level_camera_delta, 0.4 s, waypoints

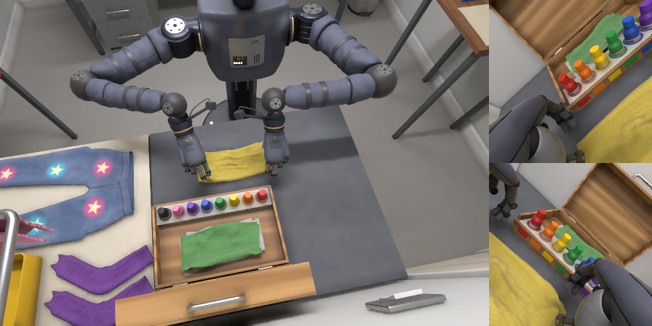R -144 803 350, 6 99 -15, 36 -16 -92, 36, tips 15 21 124, 24 72 125, 6 72 125, -10 40 66, -22 39 59. L 72 816 369, 0 100 -3, -9 3 100, 35, tips 15 -22 124, 23 -72 126, 6 -72 125, -10 -40 66, -21 -39 59. Base. Camera 863, -1 91 42, 100 1 0

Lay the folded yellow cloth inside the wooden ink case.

R513512481508496504499t500500500i500499500m500500500r500500500l500500500 L499513500500500500501t500501500i500500500m500500500r500500500l500500500 B500500500
